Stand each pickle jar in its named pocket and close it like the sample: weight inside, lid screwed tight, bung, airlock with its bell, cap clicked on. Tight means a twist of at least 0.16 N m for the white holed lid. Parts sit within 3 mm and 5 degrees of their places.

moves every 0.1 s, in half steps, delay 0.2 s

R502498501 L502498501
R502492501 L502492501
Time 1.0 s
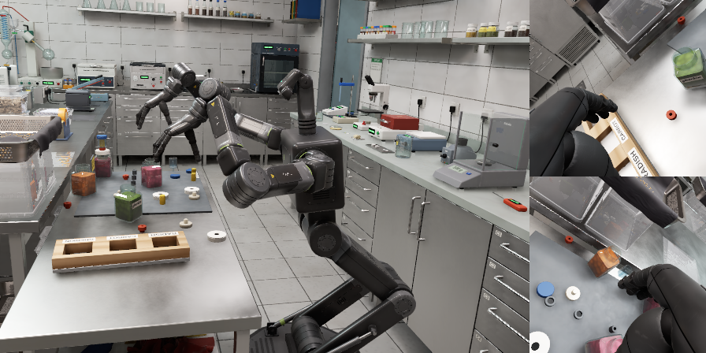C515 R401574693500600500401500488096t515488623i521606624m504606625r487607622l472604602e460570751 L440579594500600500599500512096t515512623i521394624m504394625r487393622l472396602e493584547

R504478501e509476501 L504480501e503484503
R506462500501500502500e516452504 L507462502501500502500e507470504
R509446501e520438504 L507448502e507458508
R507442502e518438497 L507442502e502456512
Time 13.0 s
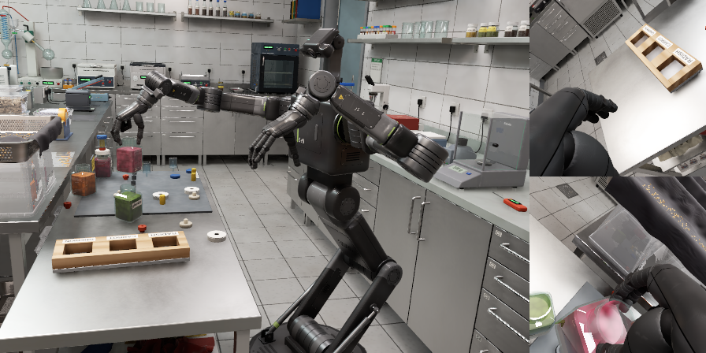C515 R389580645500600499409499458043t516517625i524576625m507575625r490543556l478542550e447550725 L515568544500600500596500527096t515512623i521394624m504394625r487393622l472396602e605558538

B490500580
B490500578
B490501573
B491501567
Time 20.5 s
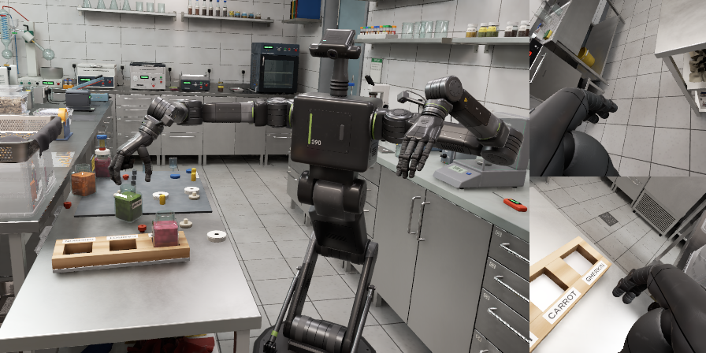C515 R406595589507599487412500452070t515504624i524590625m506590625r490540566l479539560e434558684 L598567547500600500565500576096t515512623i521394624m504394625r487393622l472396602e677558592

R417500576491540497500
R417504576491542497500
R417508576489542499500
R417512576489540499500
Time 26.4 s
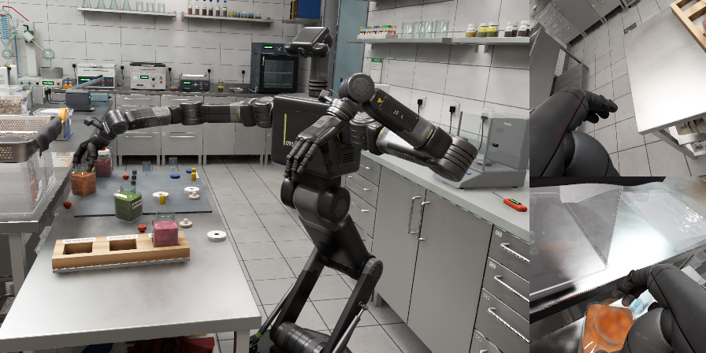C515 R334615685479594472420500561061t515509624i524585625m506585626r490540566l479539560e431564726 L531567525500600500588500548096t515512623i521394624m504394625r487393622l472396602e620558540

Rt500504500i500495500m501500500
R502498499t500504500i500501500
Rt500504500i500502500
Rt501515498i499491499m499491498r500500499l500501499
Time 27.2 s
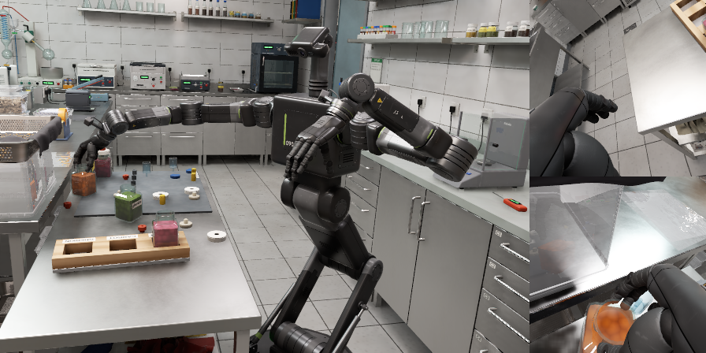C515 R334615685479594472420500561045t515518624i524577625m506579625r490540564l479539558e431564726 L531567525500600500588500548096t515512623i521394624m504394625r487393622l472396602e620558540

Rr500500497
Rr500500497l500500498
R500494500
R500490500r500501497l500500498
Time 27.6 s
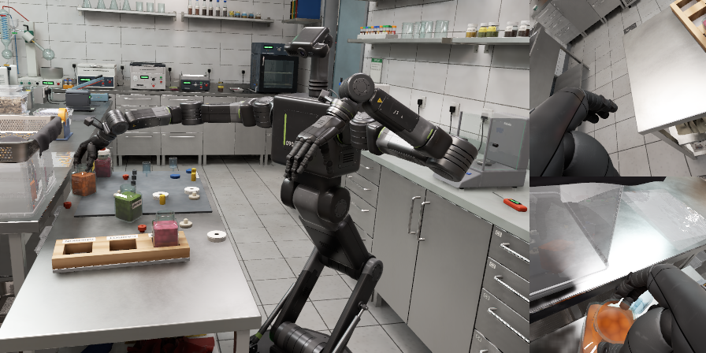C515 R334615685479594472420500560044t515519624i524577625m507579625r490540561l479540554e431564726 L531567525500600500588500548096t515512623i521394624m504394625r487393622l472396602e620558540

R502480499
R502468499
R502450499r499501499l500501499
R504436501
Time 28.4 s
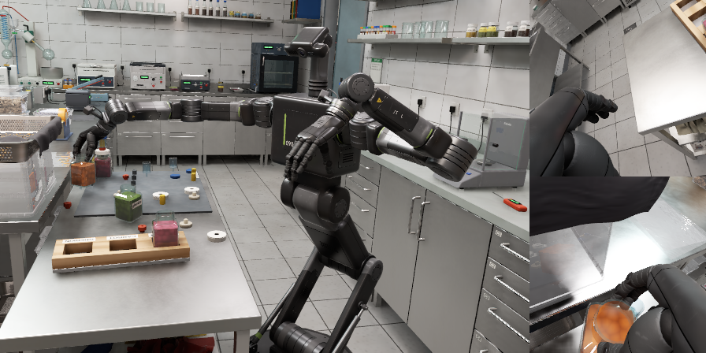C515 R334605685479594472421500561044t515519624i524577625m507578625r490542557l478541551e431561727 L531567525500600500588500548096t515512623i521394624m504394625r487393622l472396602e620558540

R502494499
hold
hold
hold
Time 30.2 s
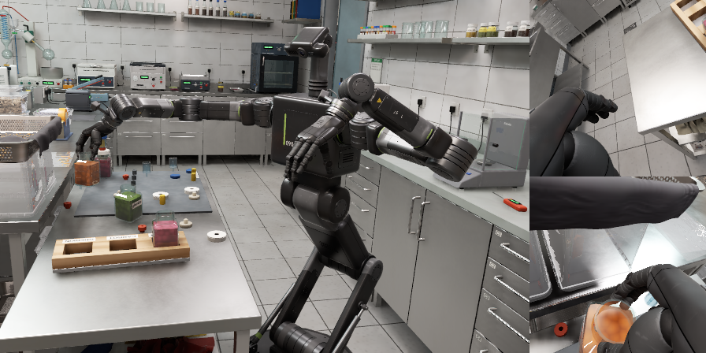C515 R347597663482594471414500551044t515519624i524577625m507578625r490542556l478542551e429560724 L531567525500600500588500548096t515512623i521394624m504394625r487393622l472396602e620558540

R557464407500486500500
R557462407500486500500e488486455
R557462407500486500500
R556462410500486500500
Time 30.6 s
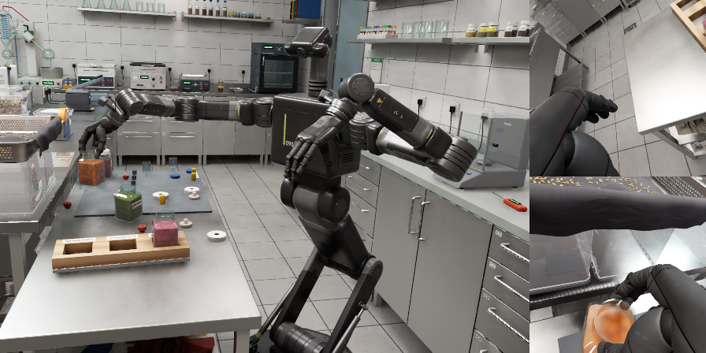C515 R357591644485594469410500543044t515519624i524577625m507578625r490542556l478542551e427560716 L531567525500600500588500548096t515512623i521394624m504394625r487393622l472396602e620558540

R558466409500484500500
R557466407499484498500
R555472408499486498500
R557490407500486500500
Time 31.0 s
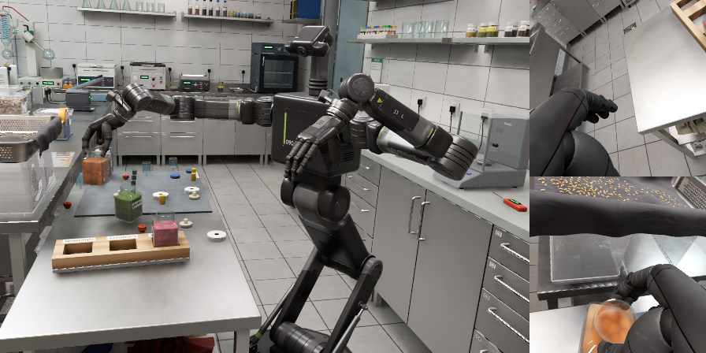C515 R367586628488594468406500535044t515519624i524577625m507578625r490542556l478542551e424557705 L531568525500600500588500548096t515512623i521394624m504394625r487393622l472396602e621557540

R558510409498486501500
R558522409498486501500t506545481m499476493r500501500
R556524410498486501500
R556524410500486500500
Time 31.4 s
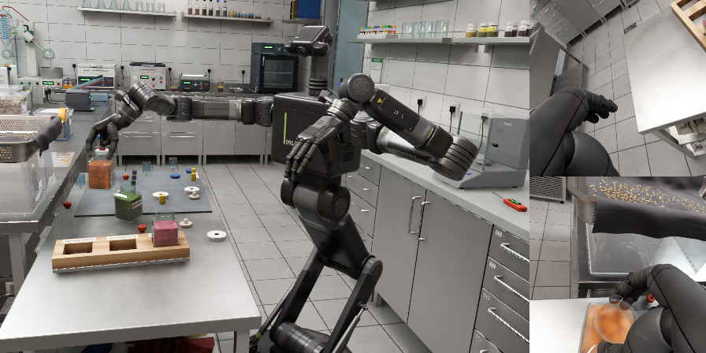C515 R379584606492594467403500525044t515519624i524577625m507578625r490542556l478542551e423557692 L531568525500600500588500548096t515512623i521394624m504394625r487393622l472396602e621557540

R555524408500486500500
R557524407500486500500
R556522410498486501500
R556522410498486501500
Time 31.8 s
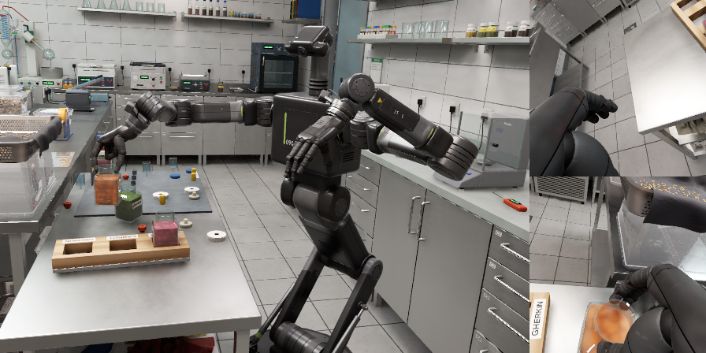C515 R390590588495594466401501515044t516519624i524577626m507578626r490543556l478542551e425559678 L531568525500600500588500548096t515512623i521394624m504394625r487393622l472396602e621557540

R556522410498486501500
R556522410498486501500
R553524415500486500500
R542524433500490500500
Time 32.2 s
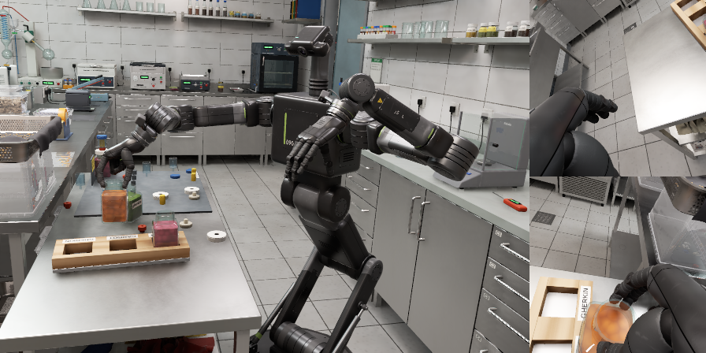C515 R401595569499594465400501506044t516519624i524577626m507578626r490543556l478542551e429561663 L531568525500600500588500548096t515512623i521394624m504394625r487393622l472396602e621557540

R528522456498492501500
R513514481
hold
hold
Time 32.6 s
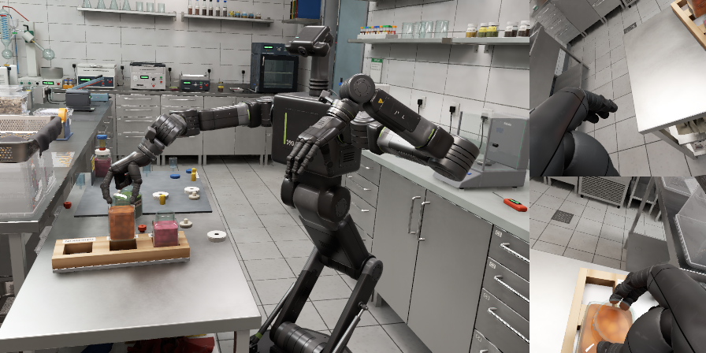C515 R410601554501594466400501498044t516519624i524577626m507578626r490543556l478542551e436563651 L531568525500600500588500548096t515512623i521394624m504394625r487393622l472396602e621557540

Rt504544481
hold
hold
hold
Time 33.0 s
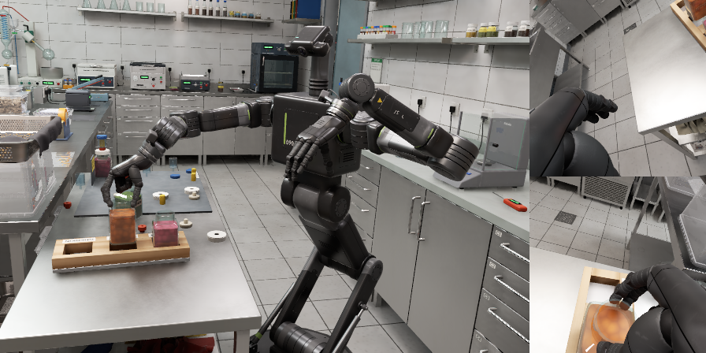C515 R410602553502594465400501497044t516519624i524577626m507578626r490543556l478542551e436563651 L531567525500600500588500548096t515512623i521394624m504394625r487393622l472396602e621557540

R498494507
hold
hold
hold
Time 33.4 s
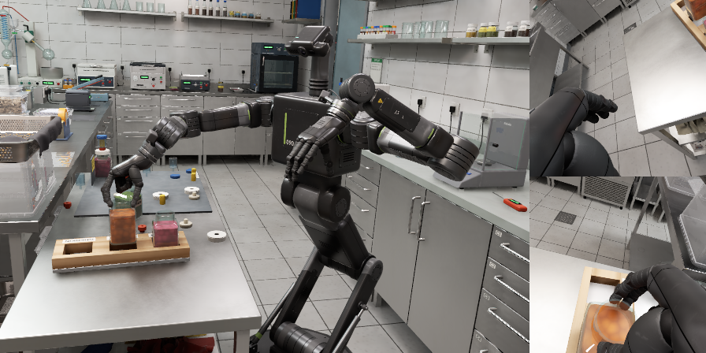C515 R410602553501594465400501497044t515519624i524577626m507578626r490543556l478542551e436563651 L531568525500600500588500548096t515512623i521394624m504394625r487393622l472396602e621557540

hold
R501500502502500501500
R502506499505498503500
R502510501505498503500
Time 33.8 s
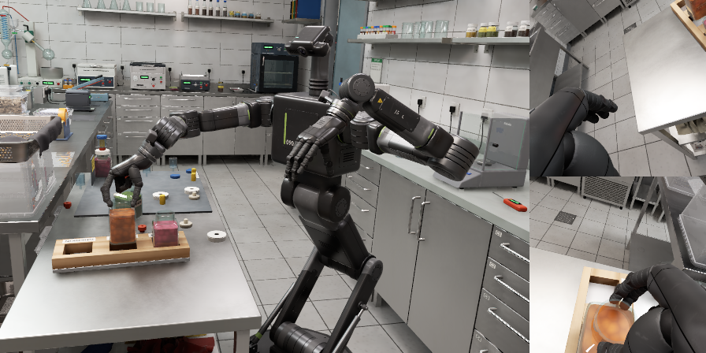C515 R410602553501594465400501497044t515519624i524577626m507578626r490543556l478542551e436563651 L531568525500600500588500548096t515512623i521394624m504394625r487393622l472396602e621557540

R501508502
R501506504
R501506504
R501512504
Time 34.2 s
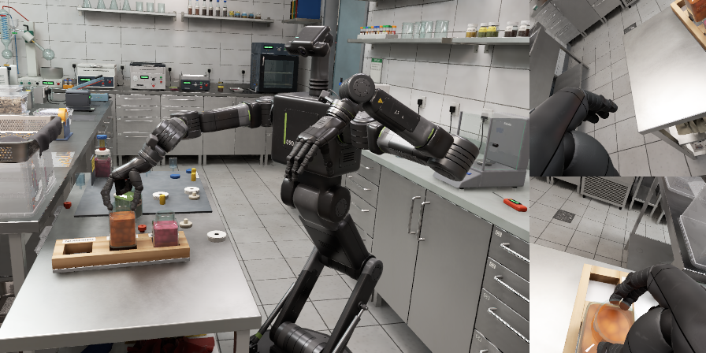C515 R410605553501595468400499496044t515519624i524577626m507578626r490543556l478542551e437564650 L531568525500600500588500548096t515512623i521394624m504394625r487393622l472396602e621557540

R499518504
R501522504
R501522504
R501518504t504544482
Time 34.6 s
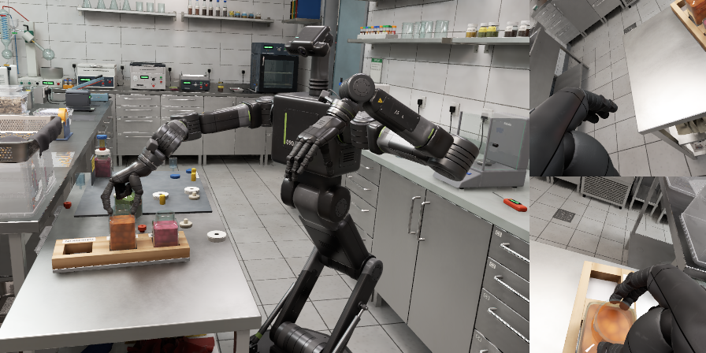C515 R410608553501595468400499496044t515519624i524577626m507578626r490543556l478542551e437565650 L531568525500600500588500548096t515512623i521394624m504394625r487393622l472396602e621557540

R499512504
R501504504
hold
hold
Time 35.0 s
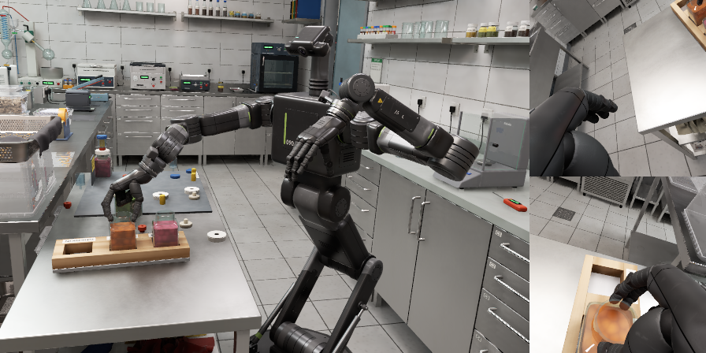C515 R410613553501595468400499496044t515519624i524577626m507578626r490543556l478542551e437568650 L531568525500600500588500548096t515512623i521394624m504394625r487393622l472396602e621557540

R501498502t502535489i498481496m499482495
Rt500512498i499493499m500494499
Rt500499500i500501500m501500500
Rt500499500i500501500m500501500
R501498504t500499500i500502500m500502500
Rt500499500i500502500m500502500
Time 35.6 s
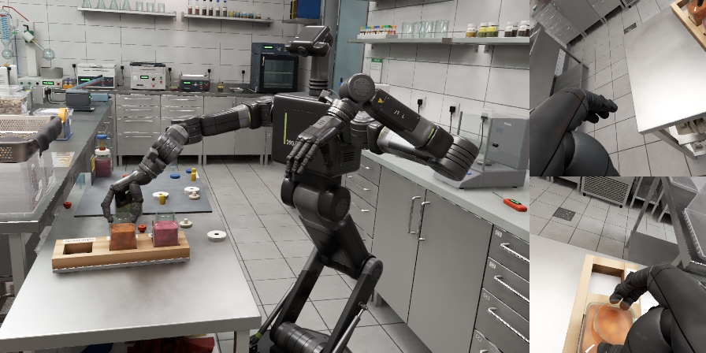C515 R410613553500595468400499496047t515517624i524578626m507579626r490543556l478542551e437568650 L531568525500600500588500548096t515512623i521394624m504394625r487393622l472396602e621557540

Rt500494500i500505500m500505500r500499501l500499501
Rt500489500i500510500m500510500r500500503
Rt500489500i500510500m500510500r500499504l500499504
Rt500494500i500505500m500505500r500497505l501499503
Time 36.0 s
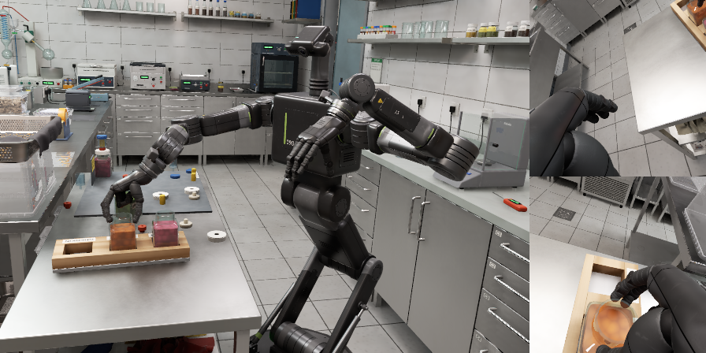C515 R410613553501595468400499496056t515512624i524583626m507584626r490542557l478541551e437568650 L531568525500600500588500548096t515512623i521394624m504394625r487393622l472396602e621557540

R499496502i499500500m500499500r500498506l501499506
R499486502r500499505
R501470502m500498499l500499504
R501448504l500500502
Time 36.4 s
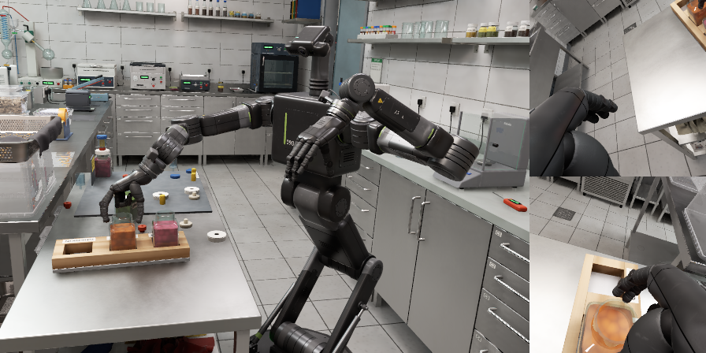C515 R410613553501595468400499496071t515504624i524590626m507590626r490540564l479540557e437568650 L531568525500600500588500548096t515512623i521394624m504394625r487393622l472396602e621557540

R501434504r500500501
R499450504
R501478502
hold
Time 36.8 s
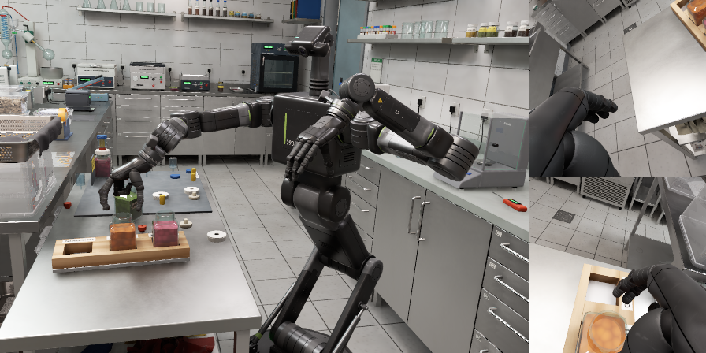C515 R410603553500595467400499496070t515504624i523589626m506589625r490540566l478539559e437563650 L531568525500600500588500548096t515512623i521394624m504394625r487393622l472396602e621557540

R501498502
hold
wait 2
R499498504
R499500504
